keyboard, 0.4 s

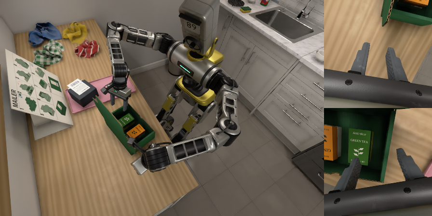R -175 743 528, -11 96 -25, -89 2 46, 65. L -30 685 226, -24 93 28, 75 0 66, 30. Base. Camera 864, 6 81 58, 100 -7 0

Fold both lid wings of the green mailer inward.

R> a66 r29 w40 k4 q37 L> a4 w5
